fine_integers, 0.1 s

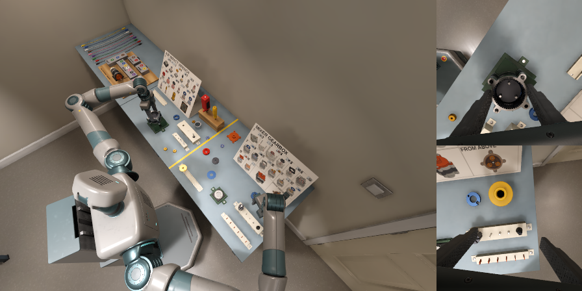R 602 -239 153, 0 0 -100, 0 -100 0, 128. L 296 629 111, 0 0 -100, 49 87 0, 72. Base. Camera 345 -317 1173, 20 45 -87, 91 -42 -1
60243,-23889,15262,31403,-28,-42,12800,29589,62891,11112,8005,30361,-24,7165,0,0,0

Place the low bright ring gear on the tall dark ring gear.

60243,-23886,15260,31409,-24,-33,12800,29562,62790,10603,7999,30353,-18,6131,0,0,0
